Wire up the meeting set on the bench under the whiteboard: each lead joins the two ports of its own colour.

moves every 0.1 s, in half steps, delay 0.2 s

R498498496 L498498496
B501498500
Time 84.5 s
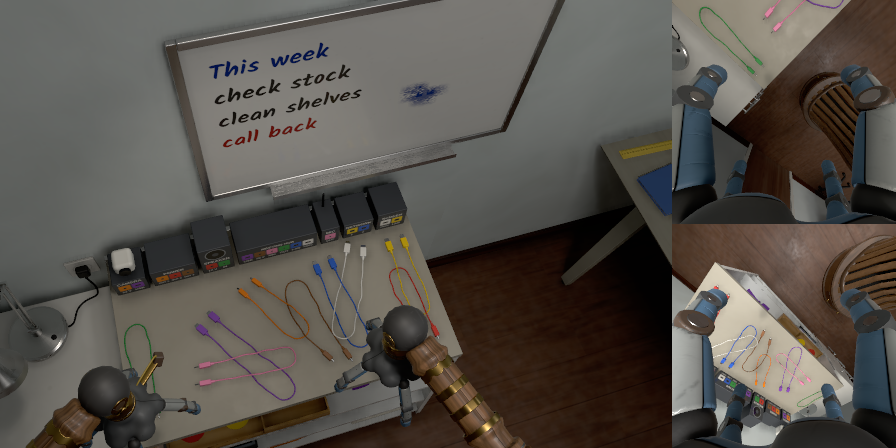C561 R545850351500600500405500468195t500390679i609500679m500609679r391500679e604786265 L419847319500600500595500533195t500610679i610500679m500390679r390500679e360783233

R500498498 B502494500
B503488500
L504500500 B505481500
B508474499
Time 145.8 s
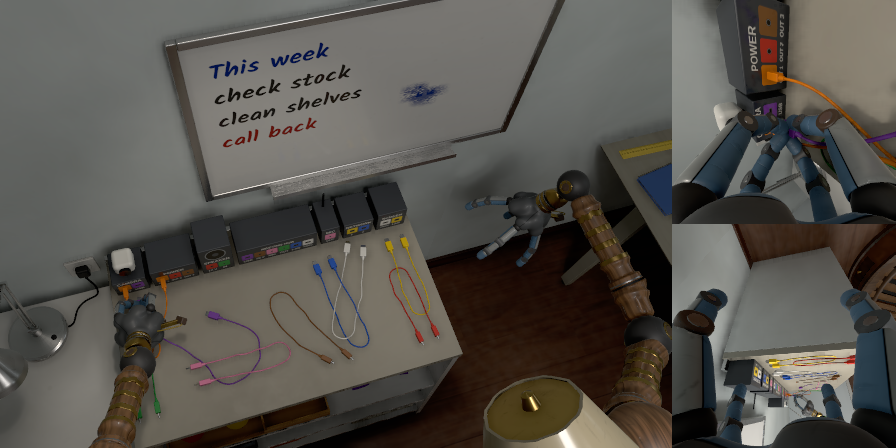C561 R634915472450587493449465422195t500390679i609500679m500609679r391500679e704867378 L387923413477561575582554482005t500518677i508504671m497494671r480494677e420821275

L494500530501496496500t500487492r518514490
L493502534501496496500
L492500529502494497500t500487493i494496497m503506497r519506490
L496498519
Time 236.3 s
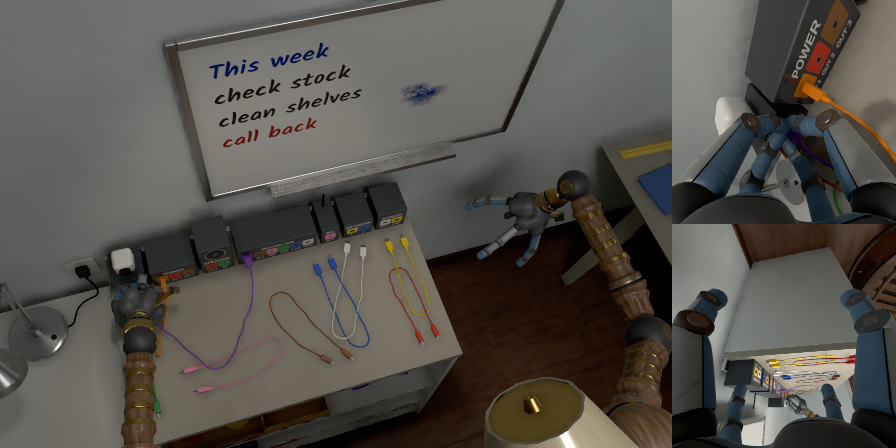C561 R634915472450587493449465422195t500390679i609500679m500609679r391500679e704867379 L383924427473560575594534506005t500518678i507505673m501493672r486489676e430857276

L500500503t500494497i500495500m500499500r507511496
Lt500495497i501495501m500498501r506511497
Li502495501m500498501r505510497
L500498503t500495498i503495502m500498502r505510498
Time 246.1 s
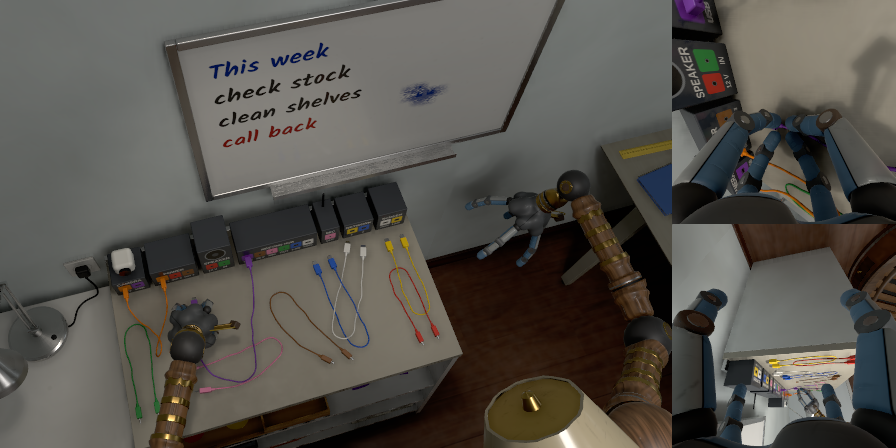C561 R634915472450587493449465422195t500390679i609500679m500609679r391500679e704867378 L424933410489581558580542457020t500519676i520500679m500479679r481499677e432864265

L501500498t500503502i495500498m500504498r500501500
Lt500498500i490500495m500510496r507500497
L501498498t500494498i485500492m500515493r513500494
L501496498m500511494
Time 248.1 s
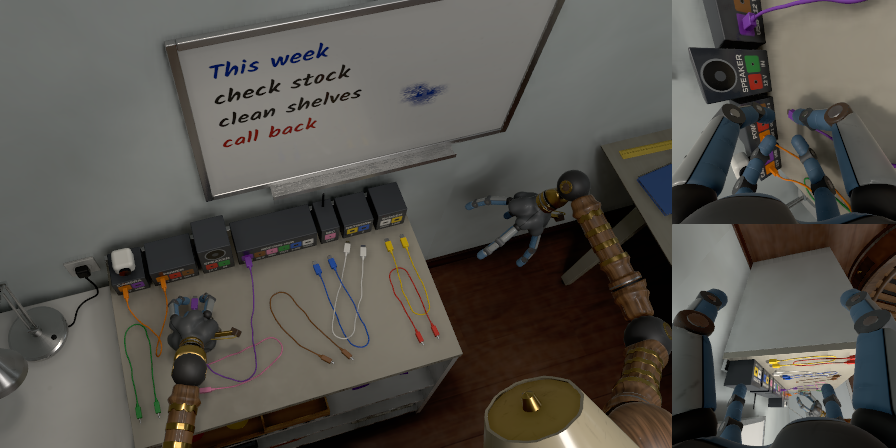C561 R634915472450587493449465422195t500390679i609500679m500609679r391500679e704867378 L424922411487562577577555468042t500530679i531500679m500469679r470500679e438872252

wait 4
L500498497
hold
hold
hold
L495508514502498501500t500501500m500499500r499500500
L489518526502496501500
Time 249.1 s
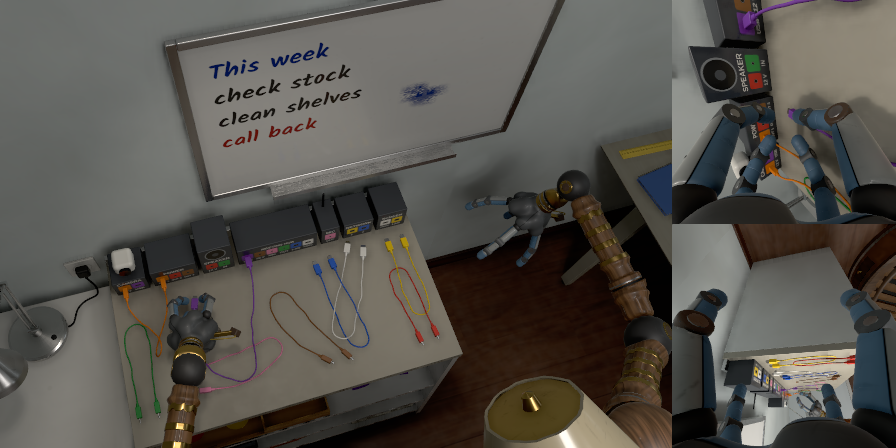C561 R634915472450587493449465422195t500390679i609500679m500609679r391500679e704867378 L424922411487562577577555468042t500530679i531500679m500469679r470500679e438872252

L487522530
L488520528500496500500
L492520519e504508529
L496520509e502504518
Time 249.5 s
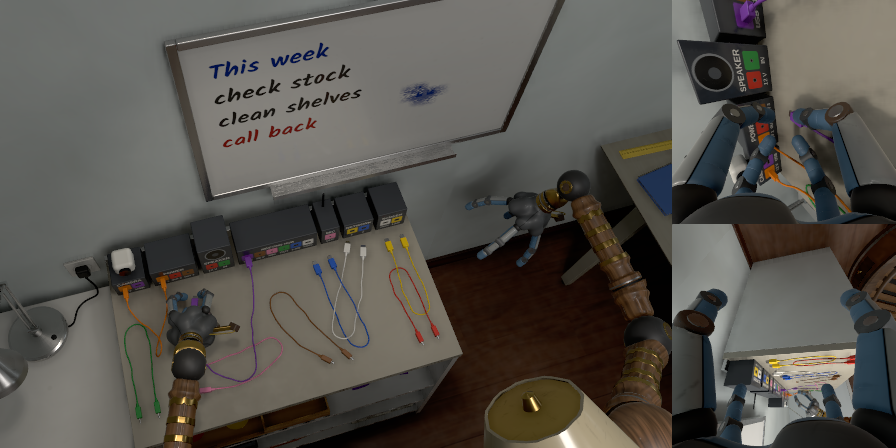C561 R634915472450587493449465422195t500390679i609500679m500609679r391500679e704867378 L421926417486562577577556470043t500531679i531500679m500468679r469500679e440875259

L498514503502500501500
L500512500
hold
L501504498t500498500i497500500m500503500r502501500
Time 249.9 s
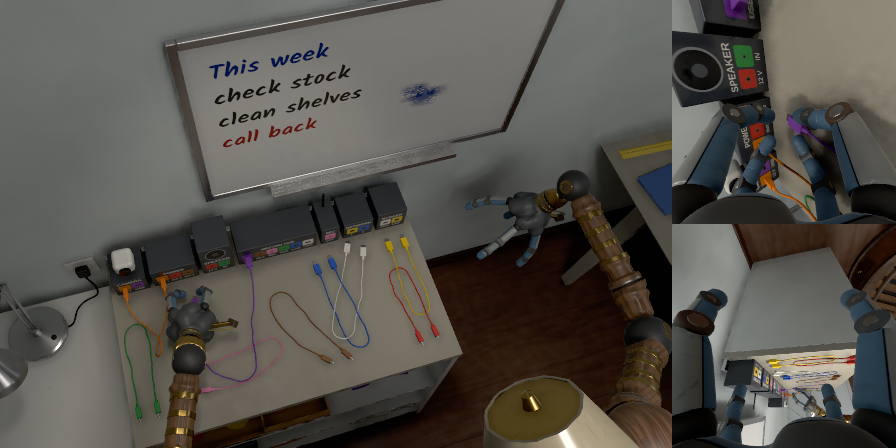C561 R634915472450587493449465422195t500390679i609500679m500609679r391500679e704867378 L420930419485561578578556471043t500531679i531500679m500468679r469500679e440876261

Lt500493501i491500500m500509500r508501501
L500506500t500499500i497500499m500502499r502501499
Lt500495498i491500496m500509496r508501496
L501504498t500492496i486500493m500514493r513501493
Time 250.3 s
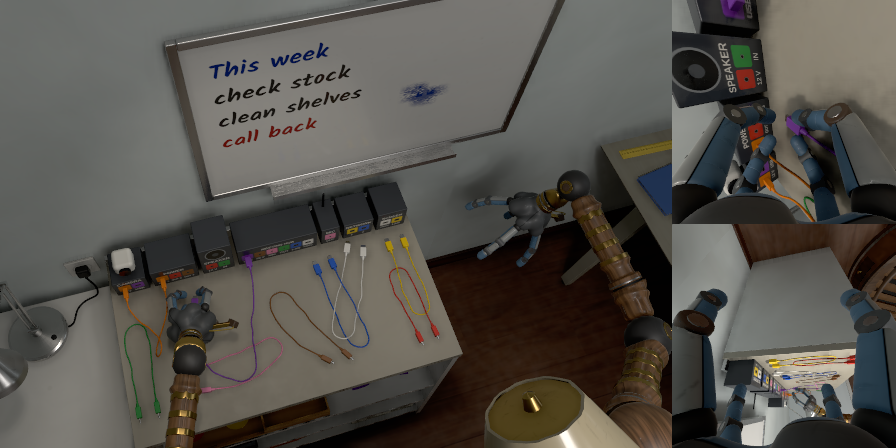C561 R634915472450587493449465422195t500390679i609500679m500609679r391500679e704867378 L420931419485561577578556471034t500526679i527500679m500473679r473499679e440876261

Lt500490496i485500493m500515494r513501495
Li489500496r510503497
Lt500496499i500500501m500500501r504506499
Lt500499500i506500504m500494504r500507501
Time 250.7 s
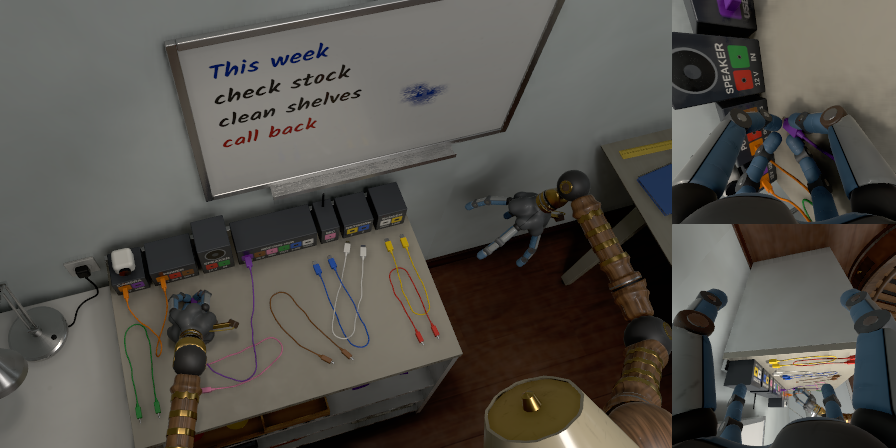C561 R634915472450587493449465422195t500390679i609500679m500609679r391500679e704867378 L420932420485561577578556471016t500522677i513500673m500486673r480495676e441877261

hold
Lr502506499
L501494498
L501486498i499500499m500501499r505506497
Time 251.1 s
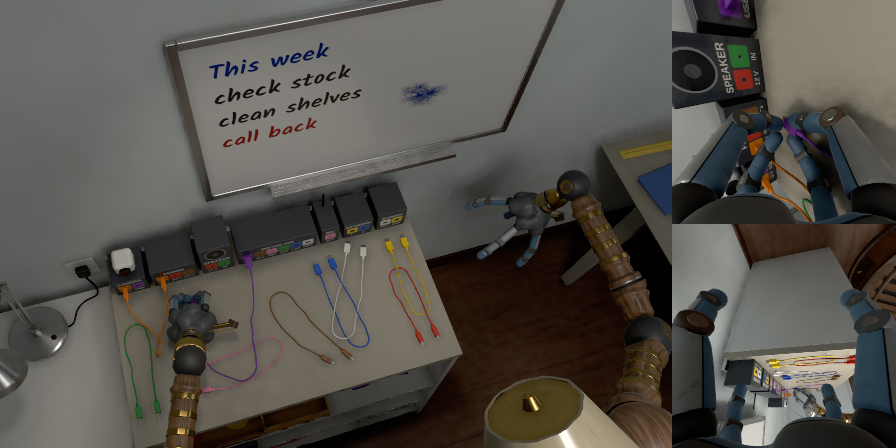C561 R634915472450587493449465422195t500390679i609500679m500609679r391500679e704867378 L420932420485561578578556471021t500522678i517500676m500482676r478497678e441877261

L501478498i501500500m500499500r504504498
L501472498
L501472498
L501474498r503504499
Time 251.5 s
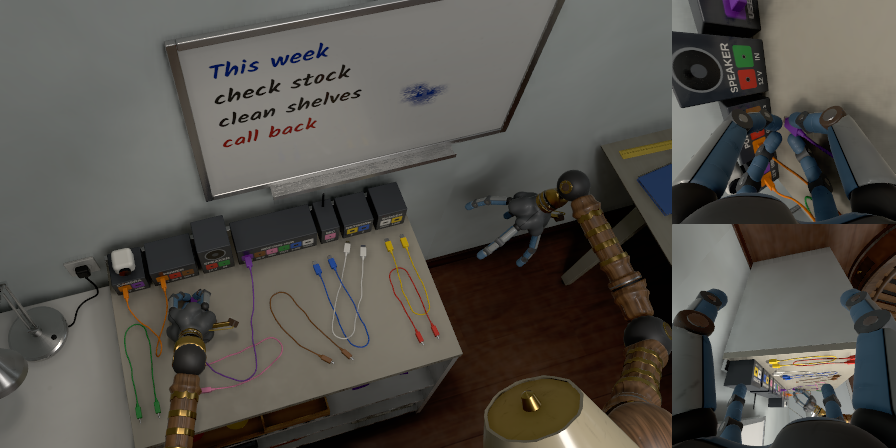C561 R634915472450587493449465422195t500390679i609500679m500609679r391500679e704867378 L420929420485561578578556471022t500523678i517500675m500482676r477499678e440875261

L498482499
L500490497
L501496498
hold
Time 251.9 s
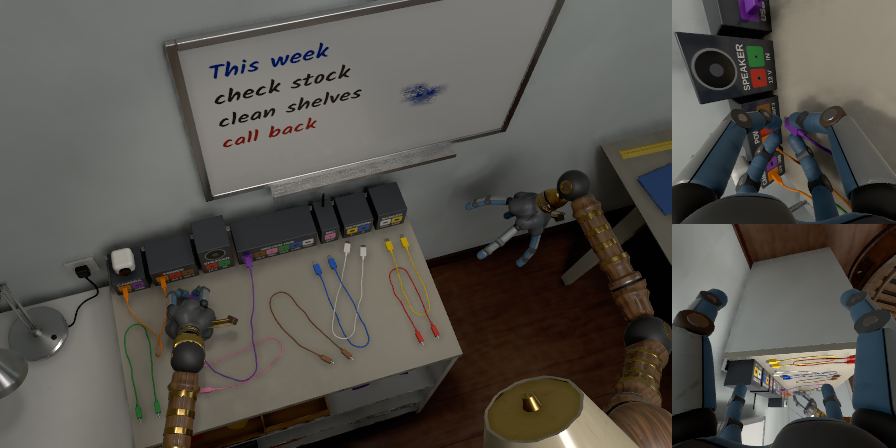C561 R634915472450587493449465422195t500390679i609500679m500609679r391500679e704867378 L420924420485561578578556471023t500523678i518500676m500481676r477499678e439874261

hold
hold
L485486494500496500500t500494497i496500498m500504498r508503496e494490501
L465474488503492500500t500492496i492500496m500508496r512503494e491486496
L448474481503490500500
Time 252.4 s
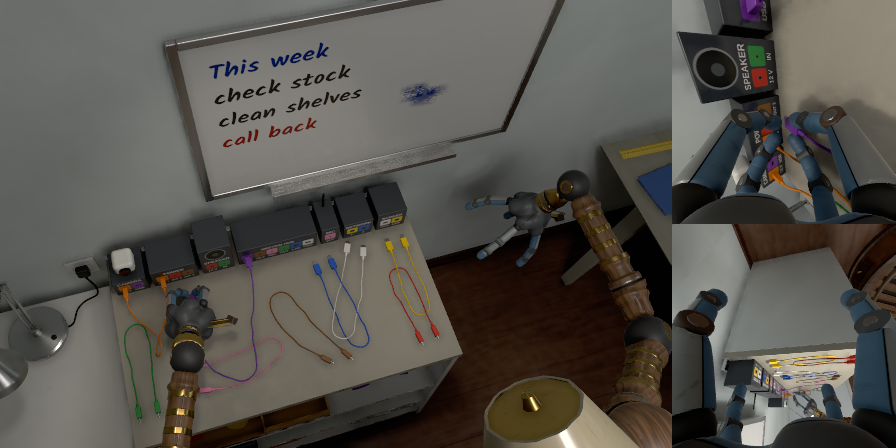C561 R634915472450587493449465422195t500390679i609500679m500609679r391500679e704867378 L419923419484561577578556472022t500523678i518500676m500481676r477499678e438873260

L434484479503486500500t500492496r511505494
L421492477503484500500r510507495
L418500477504484501500e500500500
L425504484504484501500e499500504
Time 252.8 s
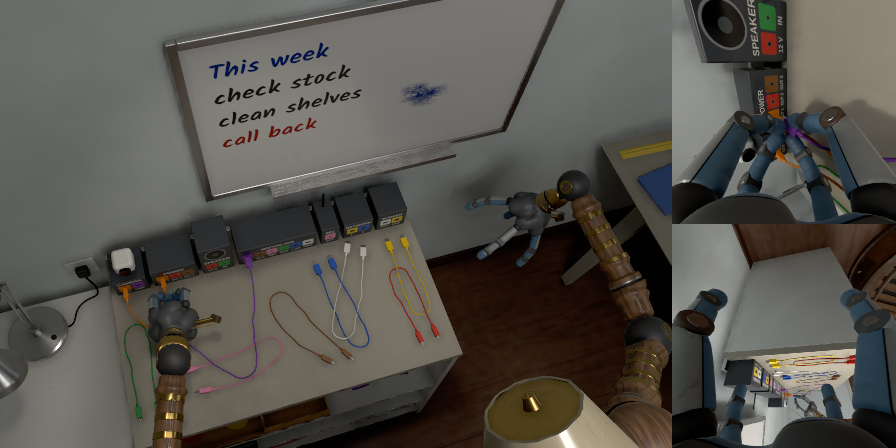C561 R634915472450587493449465422195t500390679i609500679m500609679r391500679e704867378 L404920415477560577581556481014t500522677i511501672m499488673r479497677e438873258

L436508490503486500500
L456510496503492500500t500490495i496499498m501505498r513508494
L472510502502494501500t500491496i497499499m501503499r511508495
L483508503t500492496i499499499m501501499r509508495
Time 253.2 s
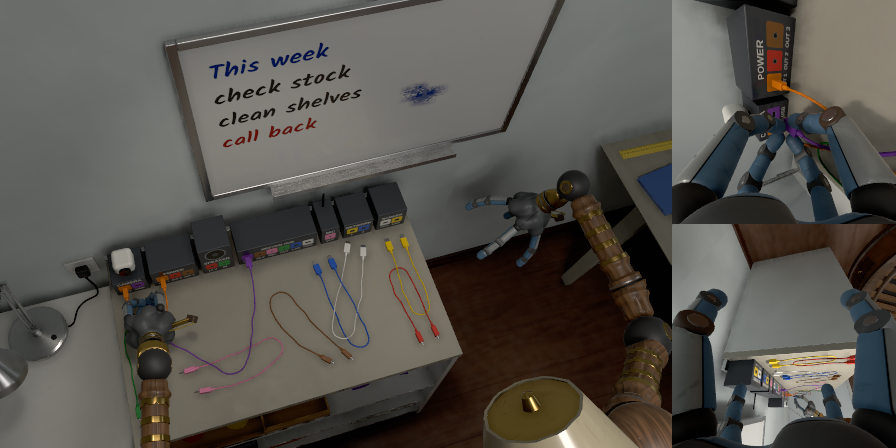C561 R634915472450587493449465422195t500390679i609500679m500609679r391500679e704867378 L390922413470558576582556490014t500521677i511501672m499488673r479497677e438872259

L492504501i500499500
L496502499502498501500
Lm501501500r510508496
hold
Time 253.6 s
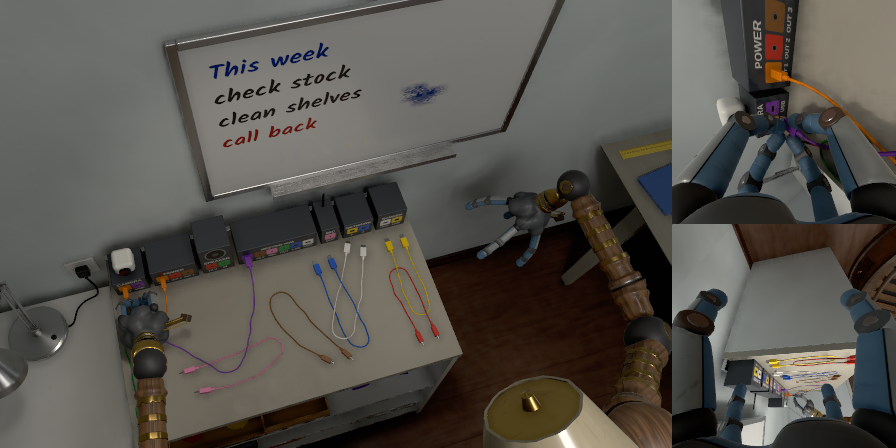C561 R634915472450587493449465422195t500390679i609500679m500609679r391500679e704867378 L387924414468557575582556492013t500521677i511501672m499488672r479497677e438873260

L500496500
hold
hold
L497498515498498496500
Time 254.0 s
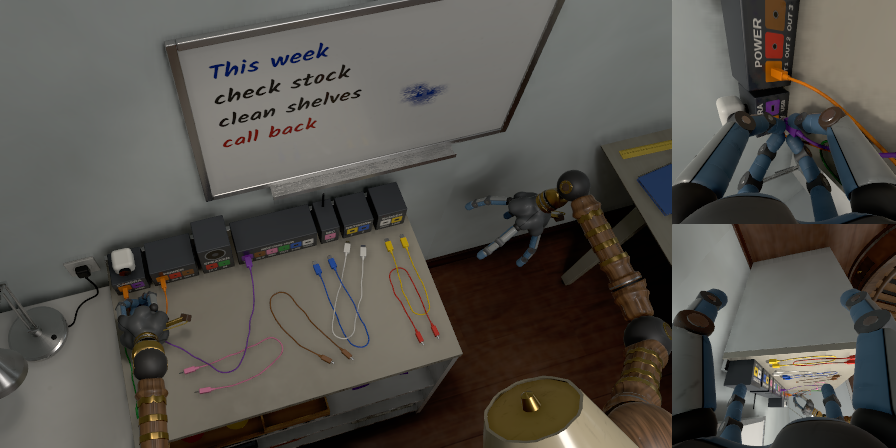C561 R634915472450587493449465422195t500390679i609500679m500609679r391500679e704867378 L387923414468557575582556492013t500521677i511501672m499488673r479497678e439874260

L492498529497496493500
L490498532497496493500t500490495i497499499m501503499r511509494
L492498529499498494500t500491495i499499499m501501499r510509494e489480541
L495496521500498497500r510509495
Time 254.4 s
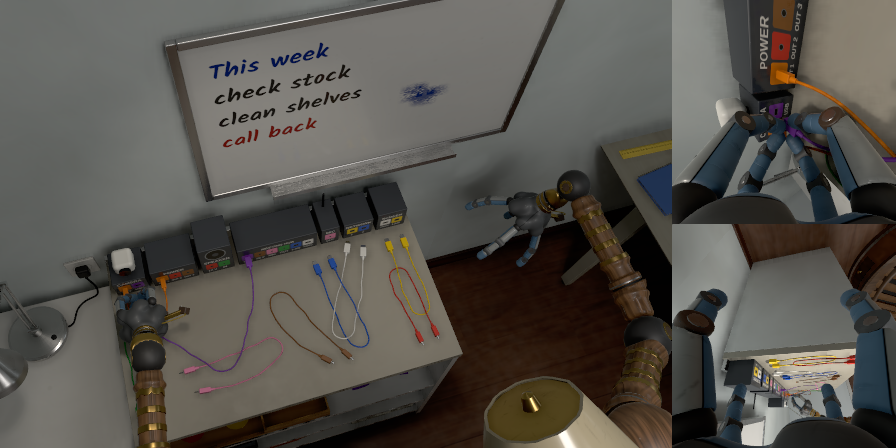C561 R634915472450587493449465422195t500390679i609500679m500609679r391500679e704867378 L385924420469560574585552493013t500521677i511501673m499489673r479497678e437872267

L496496512
L498498506
L498498503
L500498503t500493497i498499500m501502500r513503494
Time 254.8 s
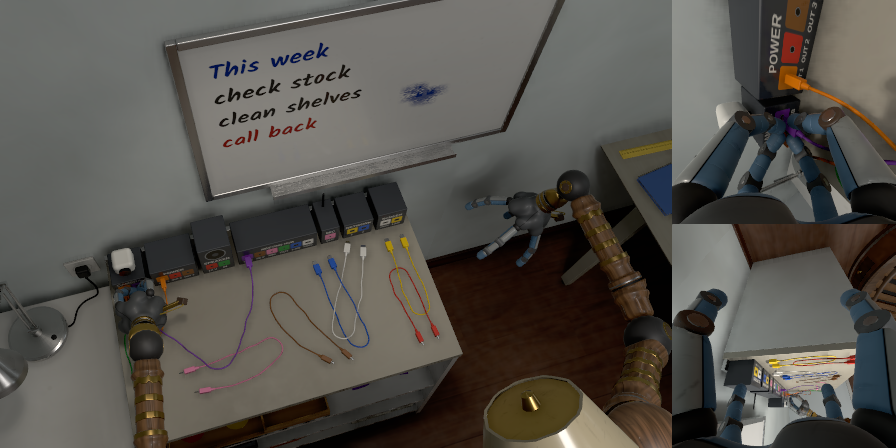C561 R634915472450587493449465422195t500390679i609500679m500609679r391500679e704867378 L384924423469561573585552494013t500521677i511501672m499488672r479497678e436870271

hold
hold
hold
hold
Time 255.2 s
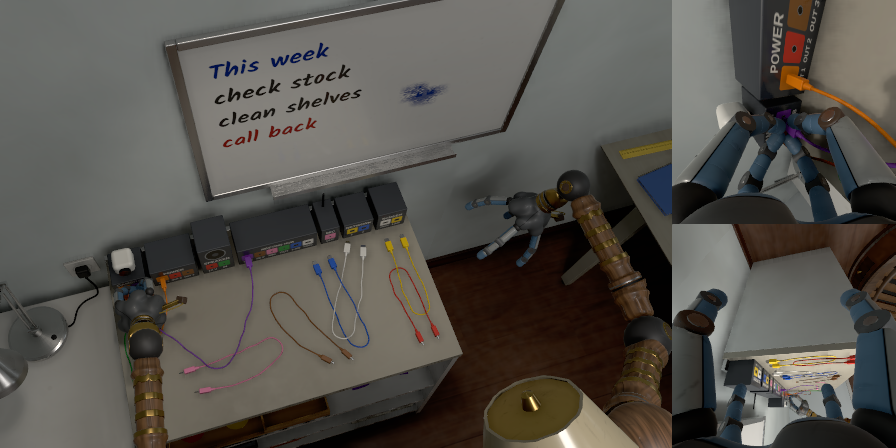C561 R634915472450587493449465422195t500390679i609500679m500609679r391500679e704867378 L384924423469561573585552494013t500521677i511501673m499489673r482494677e436870272

hold
L503498500
L504498501500500503500
L503496502
hold
